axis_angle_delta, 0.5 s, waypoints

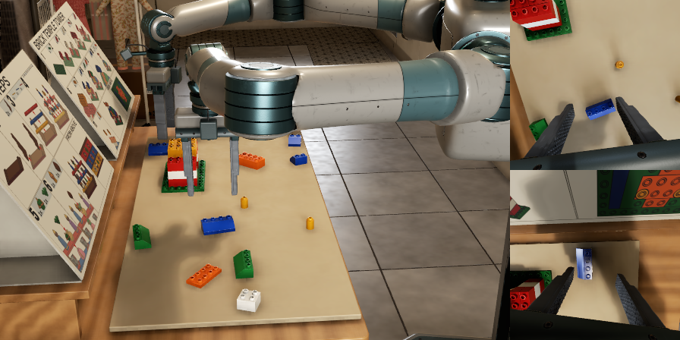R 774 -200 69, 0 0 -100, 3 -100 0, 75. L 578 170 89, 0 0 -100, -99 -16 0, 75. Base. Camera 289 1445 711, 14 -90 -41, -99 -15 -2

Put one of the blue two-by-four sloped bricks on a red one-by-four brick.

right position: 0.5 1.7 -0.6; rotation: 0.00 0.00 -1.00 51.2
left position: -1.5 3.2 -2.8; rotation: -0.01 0.01 1.00 13.2
base: 0.0 0.0 0.0
